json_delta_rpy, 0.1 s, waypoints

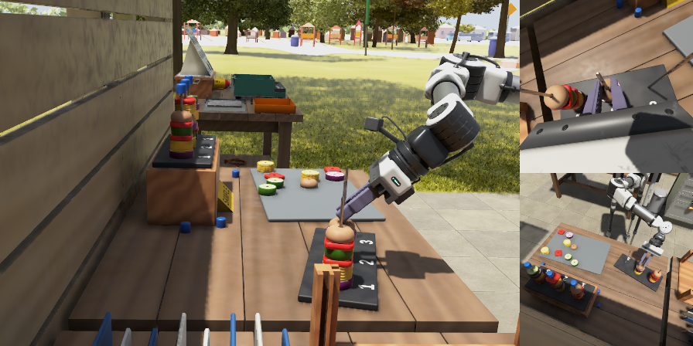R 909 6 102, 61 -36 -71, -51 -86 0, 17. Base. Camera 1358 780 403, -34 -90 -26, -94 34 3

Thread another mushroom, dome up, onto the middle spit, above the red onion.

{"arm": {"position": {"x": 0.0, "y": 0.0, "z": 1.0}, "rotation": {"roll": 0.1, "pitch": 0.2, "yaw": 0.0}, "grip": 0.48}, "base": {"forward": 0.1, "left": -0.3, "turn_left": 0.0}}
